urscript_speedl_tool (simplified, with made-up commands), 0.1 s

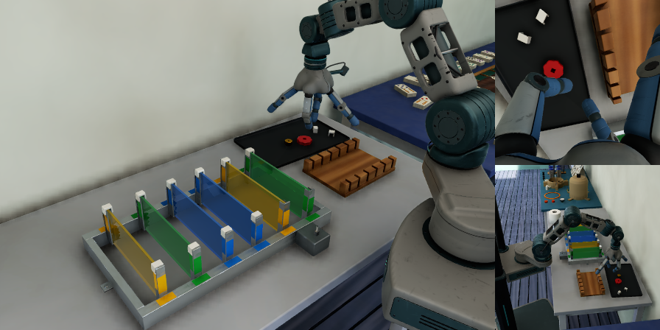R 198 584 1163, 4 100 -3, -39 -1 -92, 28, tips 0 -24 157, 124 0 138, 0 24 157, -124 0 138. Base. Camera 692, 1 54 84, 100 -2 0

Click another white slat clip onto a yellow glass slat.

speedl(in_tool([-0.017, -0.241, 0.067, 0.03, -0.08, -0.56]), a=5)
rq_move(209)
set_thumb([0.000, 0.000, 0.000])
set_index([0.000, 0.000, 0.000])
set_middle([0.000, 0.000, 0.000])
set_ring([0.000, 0.000, 0.000])
set_base([0.000, 0.000, 0.00])
